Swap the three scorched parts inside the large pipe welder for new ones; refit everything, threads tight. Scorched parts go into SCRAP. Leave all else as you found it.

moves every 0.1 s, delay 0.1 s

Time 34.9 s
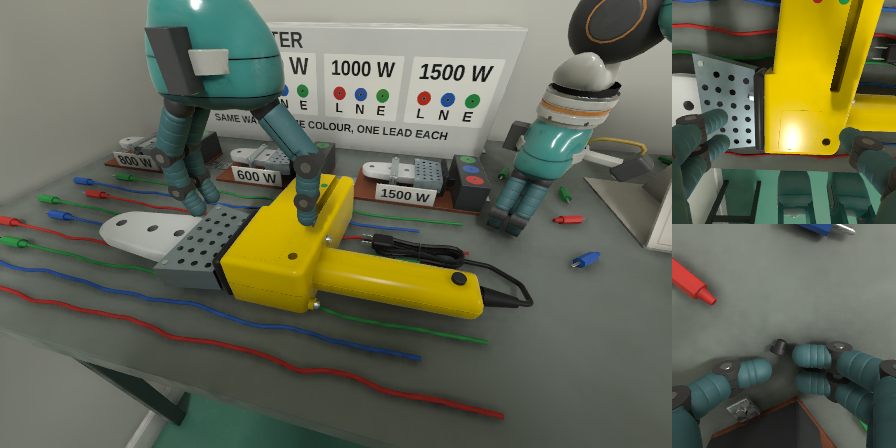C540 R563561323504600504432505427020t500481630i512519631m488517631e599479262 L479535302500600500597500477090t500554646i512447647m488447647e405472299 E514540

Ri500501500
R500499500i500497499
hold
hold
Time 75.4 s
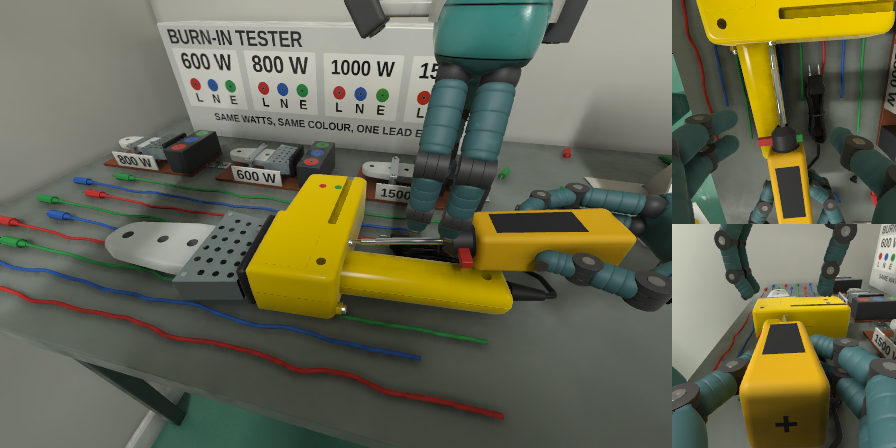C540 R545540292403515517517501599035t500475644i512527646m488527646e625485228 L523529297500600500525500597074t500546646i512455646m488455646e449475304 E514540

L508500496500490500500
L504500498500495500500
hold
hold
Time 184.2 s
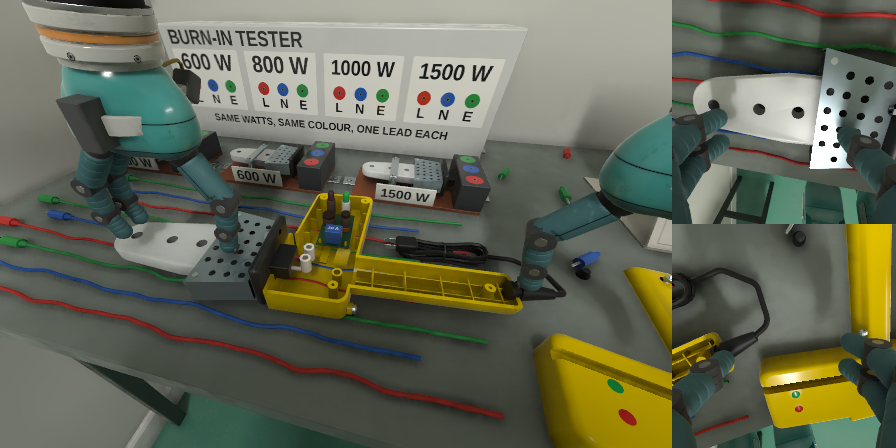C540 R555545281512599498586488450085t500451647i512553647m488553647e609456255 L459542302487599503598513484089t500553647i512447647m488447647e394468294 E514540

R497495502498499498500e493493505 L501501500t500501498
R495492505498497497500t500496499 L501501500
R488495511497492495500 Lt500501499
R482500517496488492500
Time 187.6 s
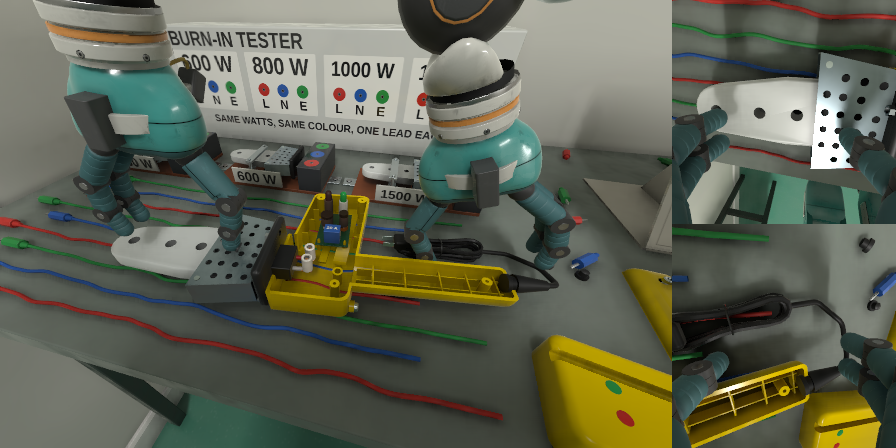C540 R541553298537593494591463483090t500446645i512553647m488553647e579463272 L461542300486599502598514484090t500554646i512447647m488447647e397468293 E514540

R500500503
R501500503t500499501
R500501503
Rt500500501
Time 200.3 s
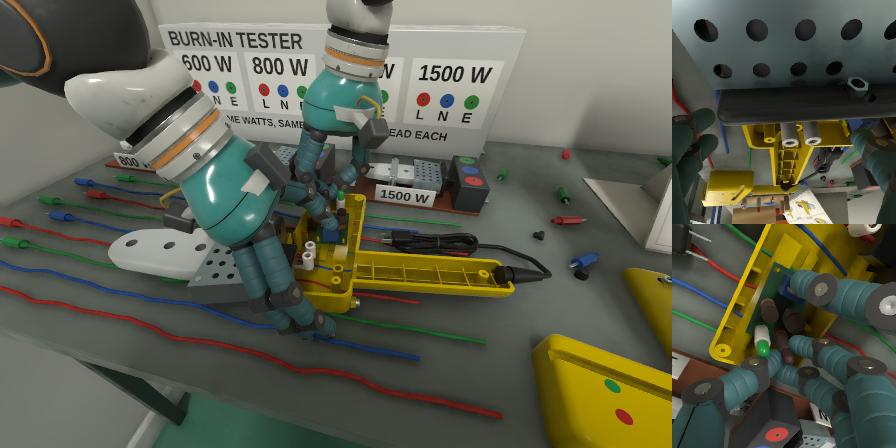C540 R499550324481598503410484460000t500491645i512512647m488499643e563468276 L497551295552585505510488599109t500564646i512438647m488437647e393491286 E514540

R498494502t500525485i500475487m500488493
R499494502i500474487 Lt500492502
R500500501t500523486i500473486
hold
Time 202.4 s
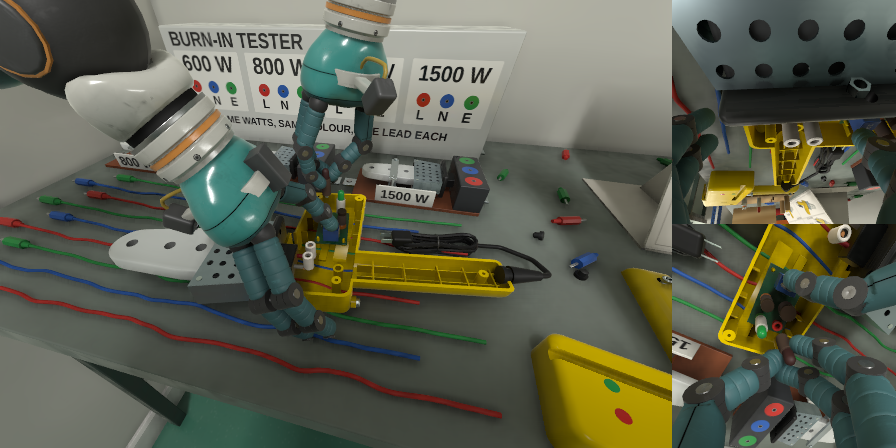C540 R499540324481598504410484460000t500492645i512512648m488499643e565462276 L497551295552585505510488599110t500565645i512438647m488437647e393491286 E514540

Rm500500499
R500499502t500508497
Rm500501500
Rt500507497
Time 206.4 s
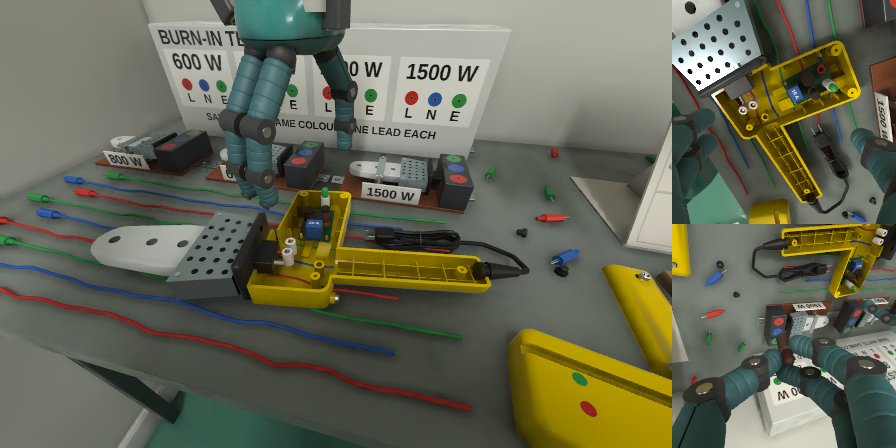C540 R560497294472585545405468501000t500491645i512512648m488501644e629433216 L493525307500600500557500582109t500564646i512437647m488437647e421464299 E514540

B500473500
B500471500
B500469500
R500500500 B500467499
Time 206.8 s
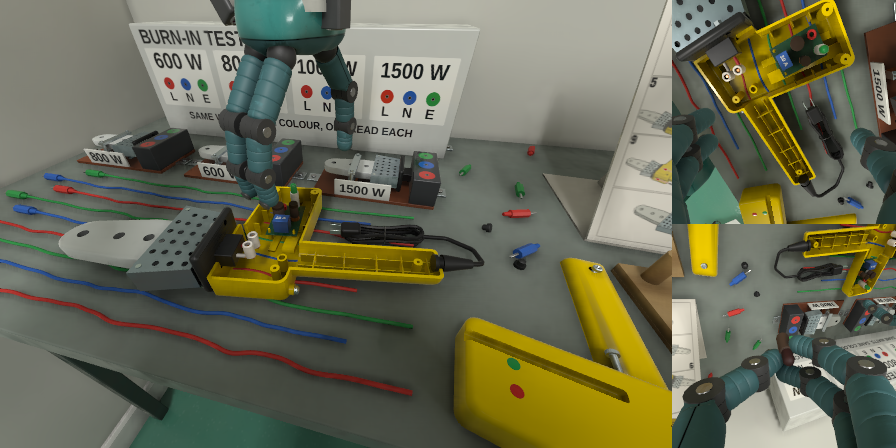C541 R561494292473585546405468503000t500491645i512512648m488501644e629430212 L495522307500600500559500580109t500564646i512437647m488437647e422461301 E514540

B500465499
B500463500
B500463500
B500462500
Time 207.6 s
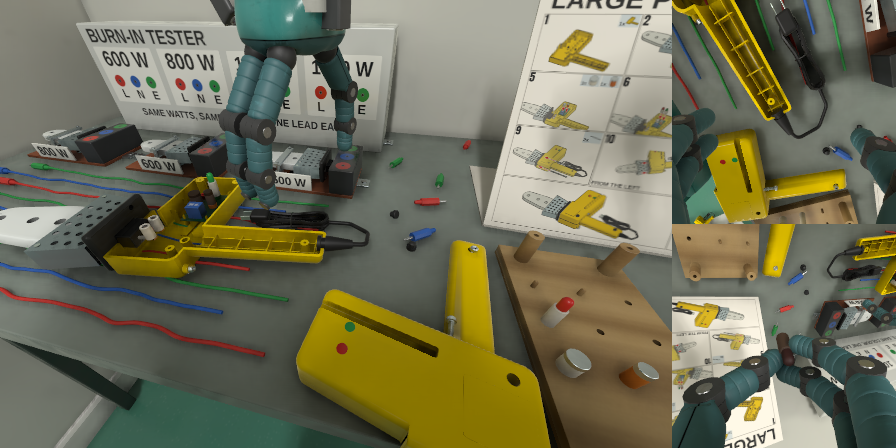C540 R566500295473585545405468502000t500491645i512512648m488501644e633437215 L500529309500600500558500581109t500564646i512437647m488437647e426468302 E514540

B500465499
B500467499
B500469500
B499471500
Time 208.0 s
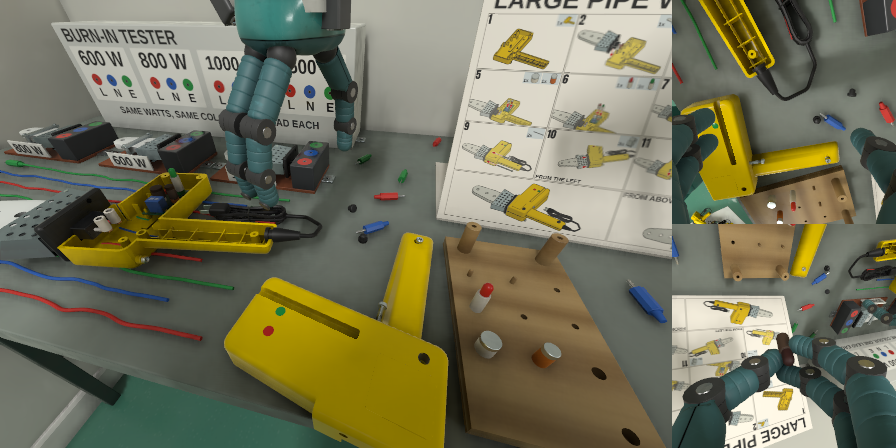C540 R565499294472585545405468502000t500491645i512512647m488501644e632435215 L498527308500600500558500581109t500564646i512437647m488437647e424466301 E514540

B499473500
B500476500
B500479500
B500483500
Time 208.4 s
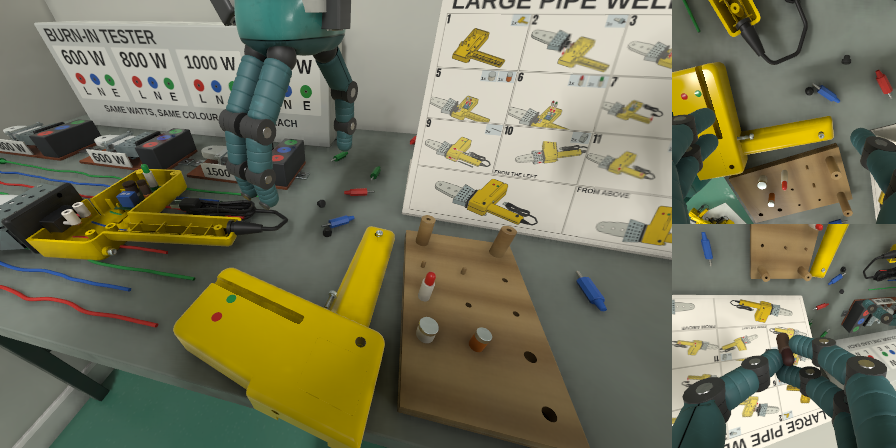C540 R559497293472585545405468501000t500491645i512512648m488501644e628434215 L493525307500600500558500582109t500564646i512437647m488437647e420465299 E514540

B500486500
B500489499
B500493499
hold
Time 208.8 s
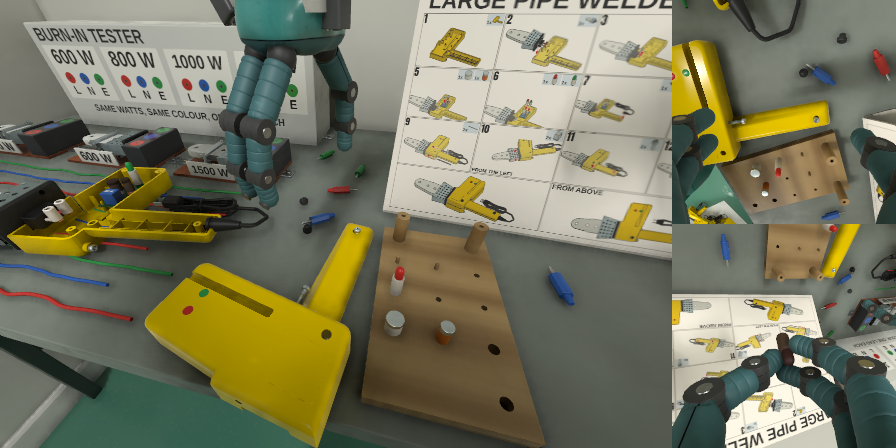C540 R564498291472585545405468501000t500491645i512512647m488501644e632434213 L497526305500600500557500582109t500564646i512437647m488437647e423465297 E514540

Rt500506497i500485493
hold
hold
hold
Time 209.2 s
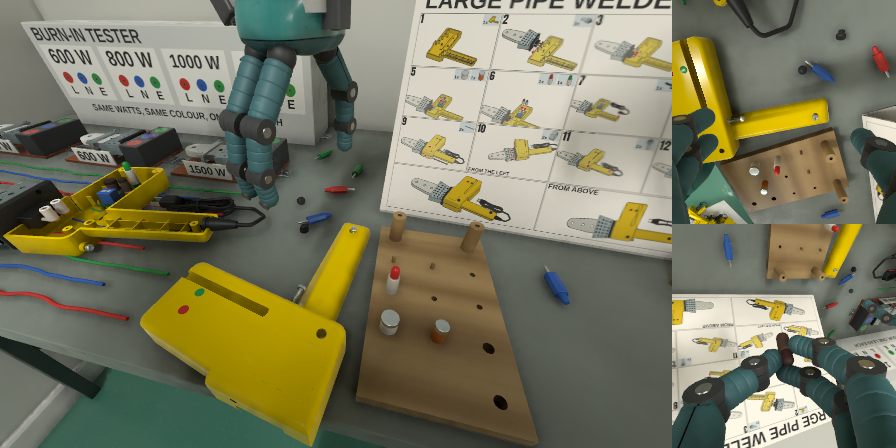C540 R562498292472585545405468501000t500491645i512511647m488501644e631434214 L496526305500600500557500582109t500564646i512437647m488437647e422465297 E514540

hold
hold
hold
Lt500501500i500499500m500499500
Lt500505500i500495500m500495500
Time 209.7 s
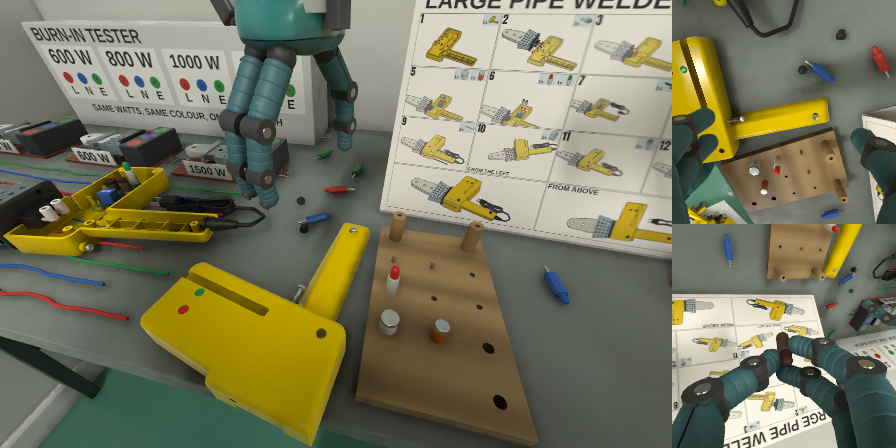C540 R562498292472585545405468501000t500490645i512511647m488501644e631434214 L496526305500600500557500582110t500564646i512437647m488437647e422465297 E514540

Lt500508500i500492500m500492500
Lt500509500i500490500m500491500
Lt500507500m500493500
hold
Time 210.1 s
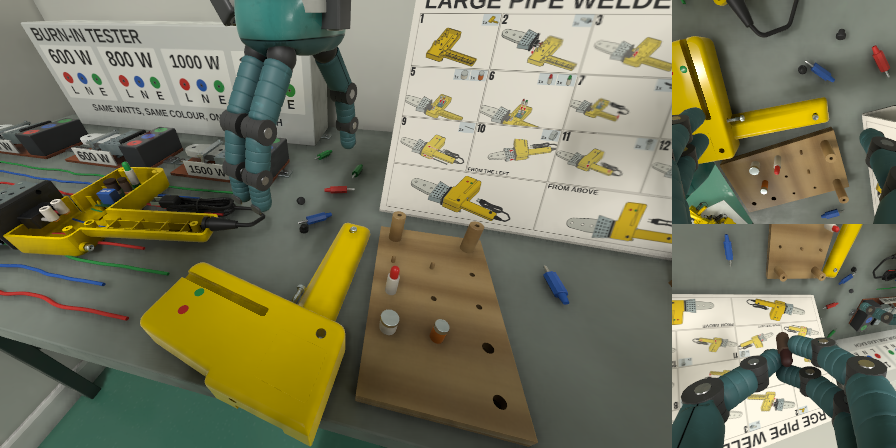C540 R562498292472585545405468501000t500490645i512511647m488501644e631434214 L496526305500600500557500582126t500574645i512427646m488427647e422465297 E514540

hold
hold
R514496497 L500500500500509500500t500498500i500502500m500502500
R529492494 L500500500500520500500t500489500i500510500m500510500
R540490492 L500500500500530500500t500488500i500512500m500512500
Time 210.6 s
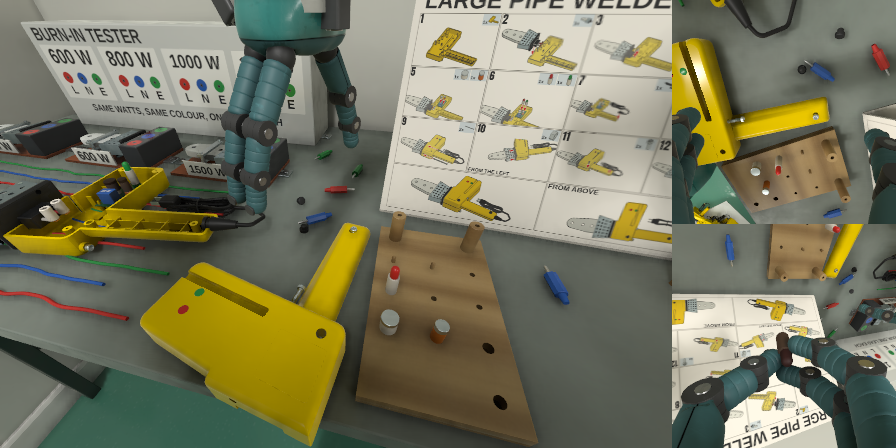C540 R568496291472585545405468501000t500490645i512511647m488501644e632434208 L496526305500600500569500573126t500572646i512429647m488429647e422465297 E514540

R547488491 L500500500500538500500t500489500i500511500m500511500
R549487491 L500500500500542500500t500492499i500511499m500510499
R549488491 L500500500500543499500t500494500i500511500m500510500
R550490493500500499500 L500500500500542499500t500495500i500511500m500511500
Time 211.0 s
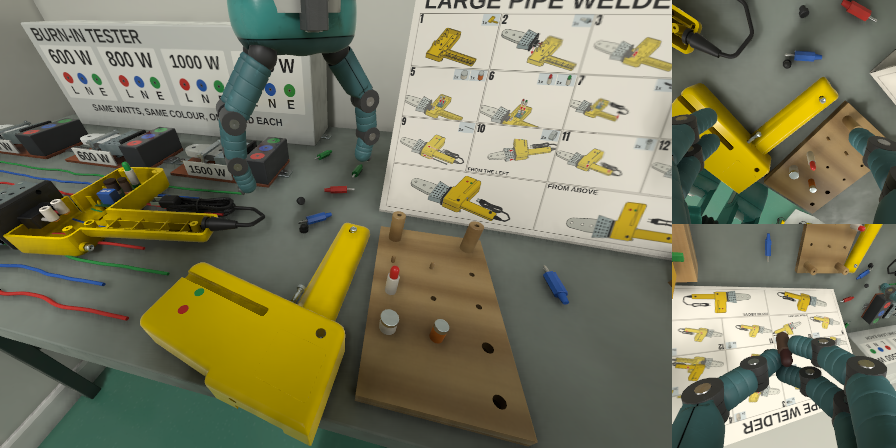C540 R587491287471585545405468500000t500490645i512511647m488501644e634436192 L496526305500600500596500528101t500560646i512443647m488442647e422465297 E514540

R550492495 L500500500500542500500t500494500i500512500m500511500
R551494497 L500500500500543500500t500493500i500512500m500511500
R551497500 L500500500500543500500t500492500i500512500m500511500
R551500503t500508497i500487494 L500500500500542500500t500492500i500512500m500512500
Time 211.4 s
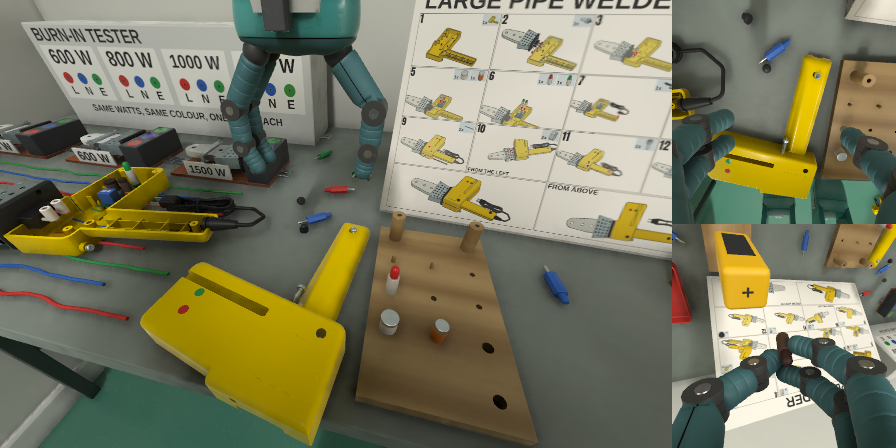C540 R612488286472585545405468500000t500490645i512511647m488501644e634437185 L496526305500600500590500457078t500552646i512458647m488456647e422465297 E514540

R551502504 L500500500500542499500t500491500i500512500m500512500
R551503505 L500500500500543499500t500491500i500512500m500512500
R550506506 L500500500500543500500t500491500i500512500m500512500
R546514510e502502522 L501500500500543500500t500490500i500512500m500513500e501496500
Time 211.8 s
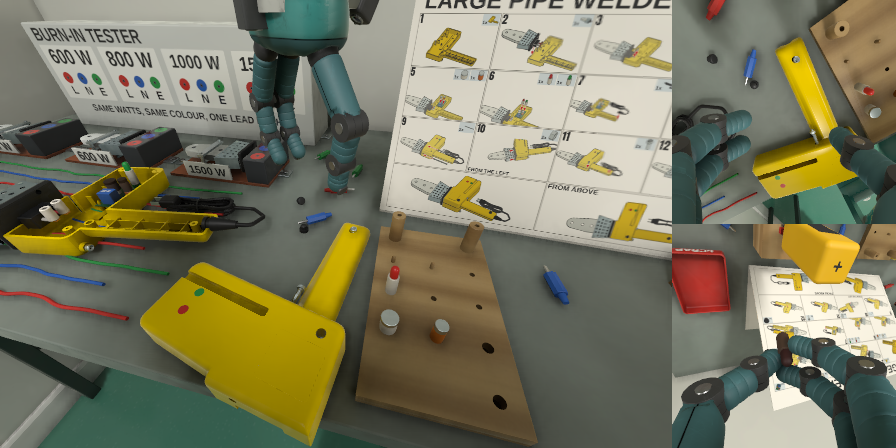C540 R632489288471585545405468500000t500490646i512511647m488501644e635438189 L496526305500600500553500415057t500543646i512470647m488468647e422465297 E514540

R540522515500500500500 L500500500500541500500t500488500i500512500m500513500
R529529519 L500500500500533500500t500488500i500505500m500506500
R519537521 L500501500500524500500t500488500i500505500m500506500
R513539522500500499500 L500500500500513500500t500487500
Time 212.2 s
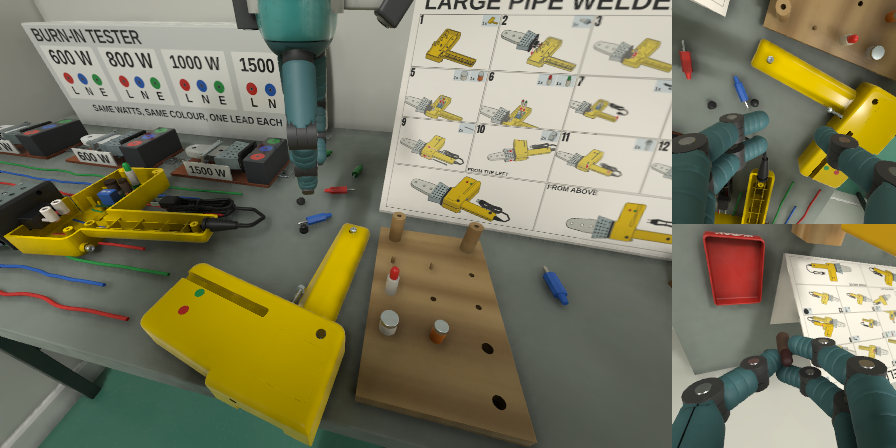C540 R647500295470584545406467500000t500490646i512511647m488501644e635442202 L496526305500600500500500400032t500530646i512481647m488480647e422464297 E514540

R509540521 Lt500496499i500505499m500505499
R507540518 Lt500483494i500515495m500515495
R505539514 Lt500496499i500502499m500503499
R503536509 Lt500485495i500509497m500509496
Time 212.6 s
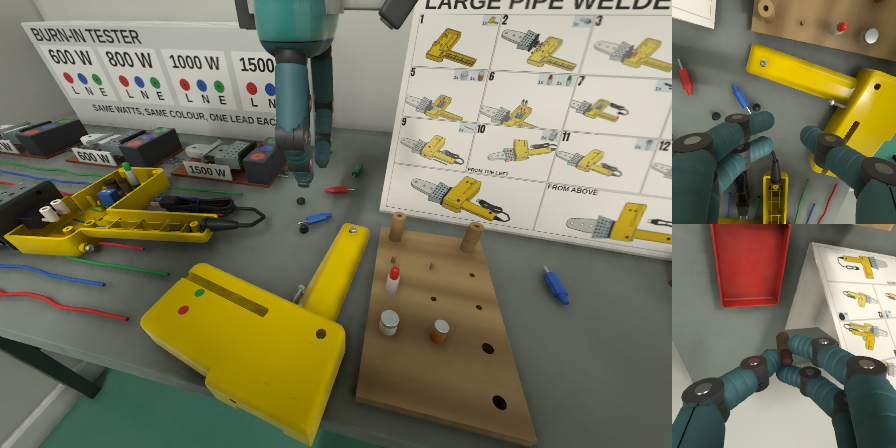C540 R651520304471585545405468499000t500490646i512511647m488501644e635451214 L496526305499600500493500400007t500514643i512491644m488491644e422464297 E514540

R502533505 Lt500504503i500493502m500493502
R501532503e498513511 Li500494502
R500531501 Lt500507503
R500528500
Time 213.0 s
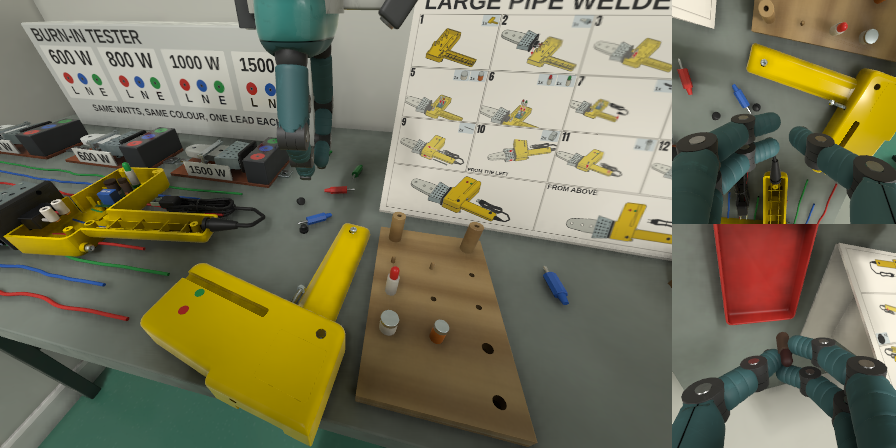C540 R652534305471585545405468499000t500490646i512511647m488501644e634457219 L496526305499600500493500400015t500517645i512485646m488485646e422464297 E514540

R501524500
R500513500
R500504500
hold
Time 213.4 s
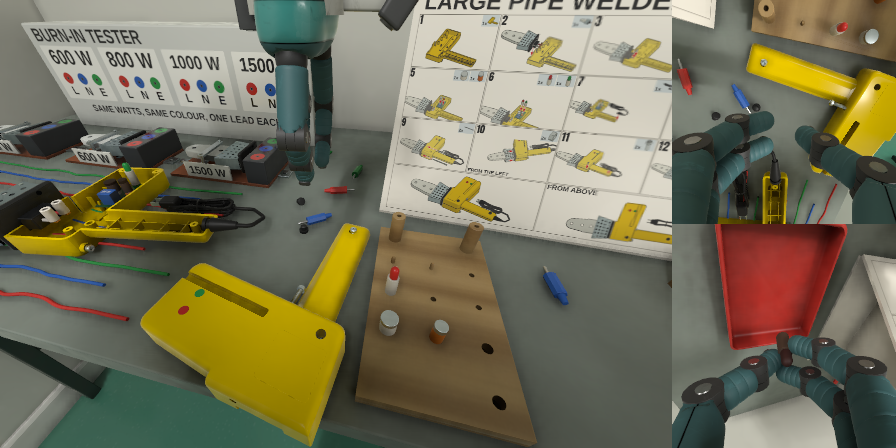C540 R652541305471585545405468500000t500490646i512511647m488501644e634461220 L496526305499600500493500400017t500518645i512484646m488484646e422464297 E514540

hold
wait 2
R499499500
hold
R500499500
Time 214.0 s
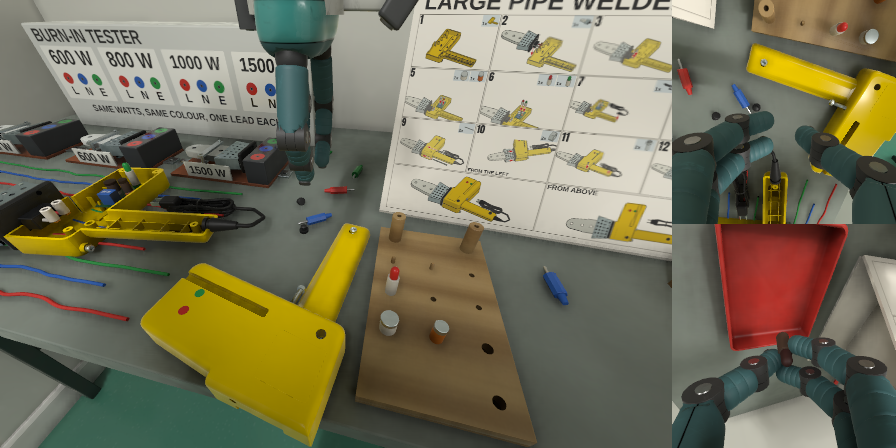C540 R651540305471585545405468500000t500490646i512511647m488501644e634461220 L496526305499600500493500400017t500518645i512484646m488484646e422464297 E514540

hold
hold
R499508497
R497516494
R496520493
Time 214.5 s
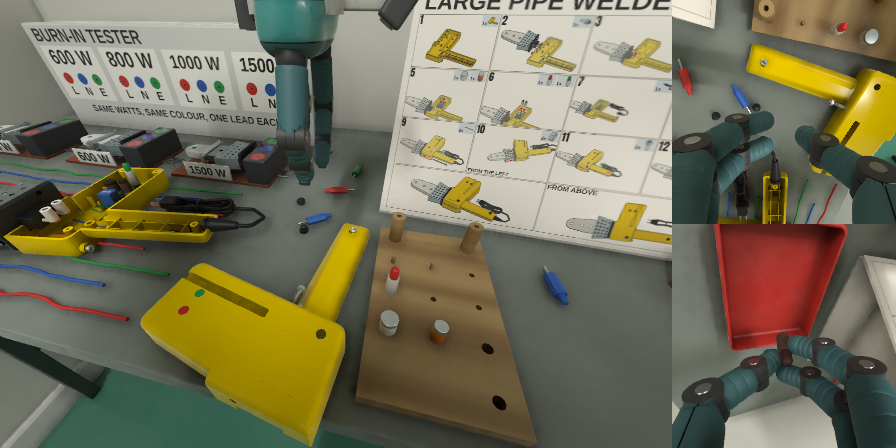C540 R651543304471585545405468500000t500490646i512511647m488501644e634462219 L496526305499600500493500400017t500518645i512484646m488484646e422464297 E514540

R496519494
R497514496
R499509498
R500507499
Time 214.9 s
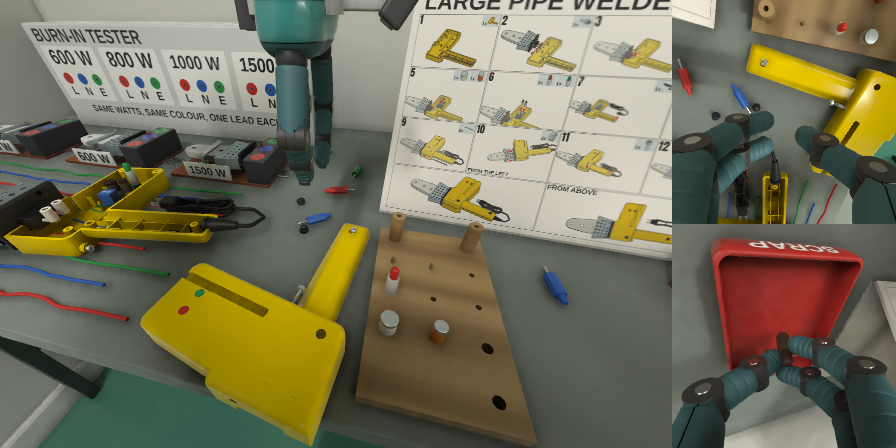C540 R650550302471585545405468500000t500490646i512511647m488501644e634465219 L496526305499600500493500400017t500518645i512484646m488484646e422464297 E514540

R500506499
R500503500
hold
hold
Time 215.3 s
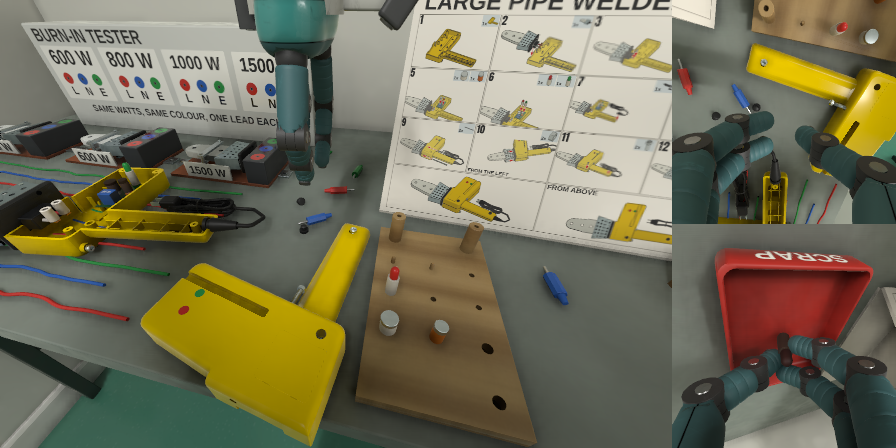C540 R650552302471585545405468500000t500491646i512511647m488501644e634466219 L496526305499600500493500400017t500518645i512484646m488484646e422464297 E514540

hold
hold
R500502500
R500503500
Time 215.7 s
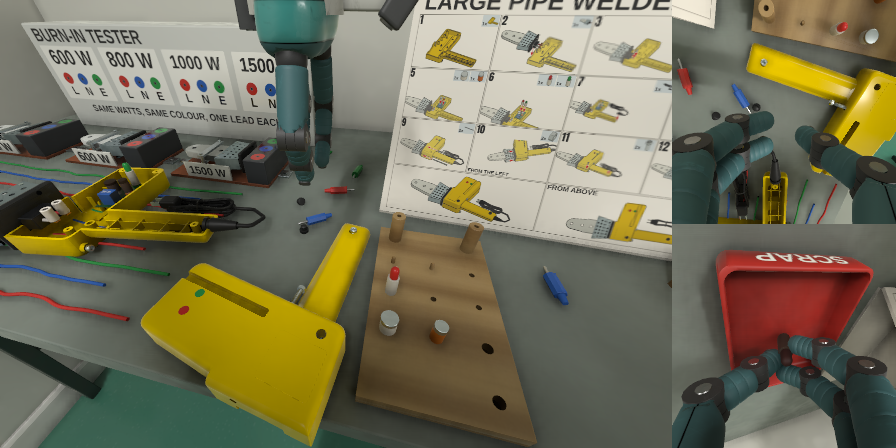C540 R650552302471585545405468500000t500491646i512511647m488501644e634466219 L496526305499600500493500400017t500518645i512484646m488484646e422464297 E514540

hold
hold
Rt500506498i500490496
Rt500502499i500497499
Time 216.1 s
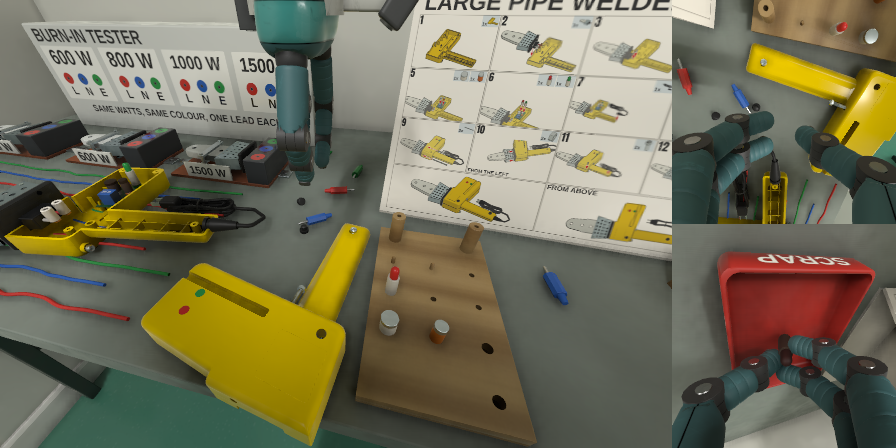C540 R650552302471585545405468500000t500491645i512511647m488501644e634467219 L496526305499600500493500400017t500518645i512484646m488484646e422464297 E514540

Rt500499500i500501500m500501500
Rt500497500i500502500m500502500
Rt500496500i500503500m500504500
Rt500496500i500504500m500505501
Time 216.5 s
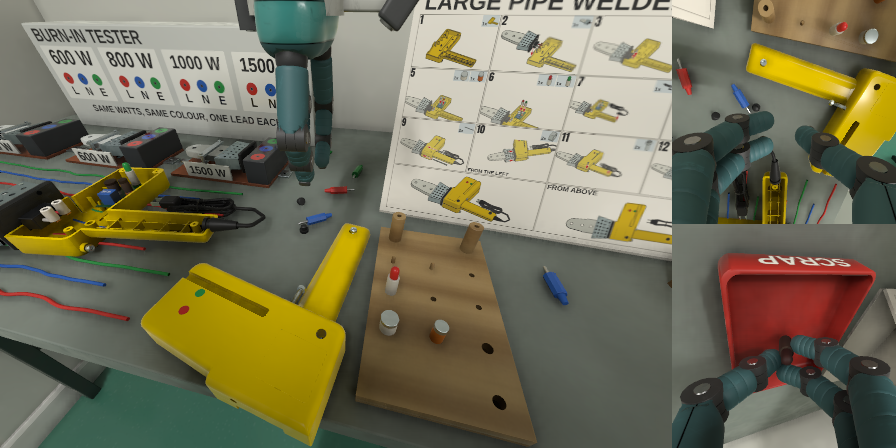C540 R650552302471585545405468500002t500489646i512514647m488502643e634467219 L496526305499600500493500400017t500518645i512484646m488484646e422464297 E514540

Rt500493500i500506500m500512502
Ri500503499m500512502
Rm500511502
hold
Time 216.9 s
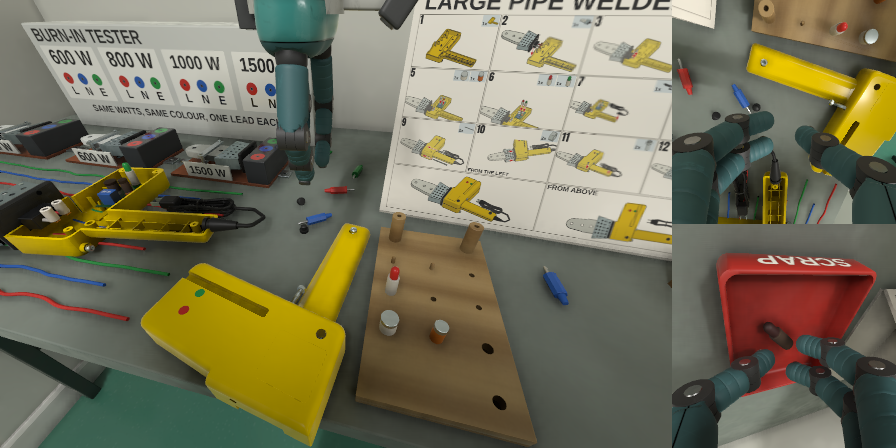C540 R650552302471585545405468500018t500482646i512518646m488514646e634467219 L496526305499600500493500400017t500518645i512484646m488484646e422464297 E514540

hold
hold
R500487500
R500474500t500496500i500504501m500505501
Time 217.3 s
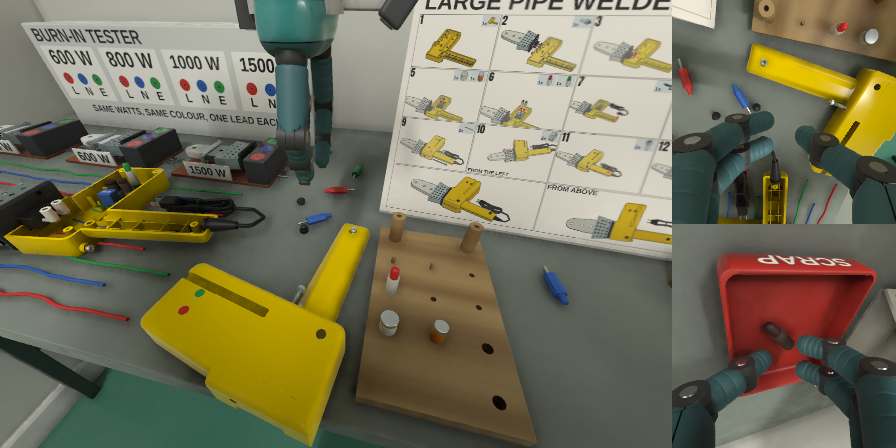C540 R650550302471585545405468500019t500481646i512518646m488517646e634465218 L496526305499600500493500400017t500518645i512484646m488484646e422464297 E514540

R500467500t500487500i500512501m500514501
R500465499t500479500i500520500m500522500
R500457499t500474500i500526500m500526500
R499451497t500473500i500528500m500528500
